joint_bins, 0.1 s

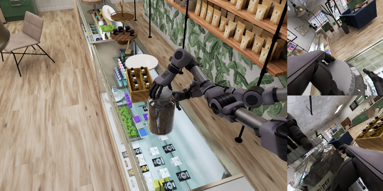R joints 52 -15 35 68 -56 -3, 671 134 1117, -26 93 -26, 96 27 0, 96, tips 15 -37 108, 29 132 104, 5 134 105, -19 133 102, -45 125 82. L joints 64 -20 43 -48 -105 79, 677 171 1224, -1 1 -100, -26 -97 0, 96, tips 15 14 122, 26 -106 124, 5 -108 125, -16 -104 122, -38 -96 106. Torso joints 609. Base. Camera -32 850 1969, 62 -49 -62, -63 -78 -2

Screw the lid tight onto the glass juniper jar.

126 126 131 125 128 130 255 128 128 128 128 128 128 128 128 128 128 128 128 128 128 128 126 128 129 128 129 128 241 128 128 128 128 128 128 128 128 128 128 128 128 128 128 128 128 128 128 128
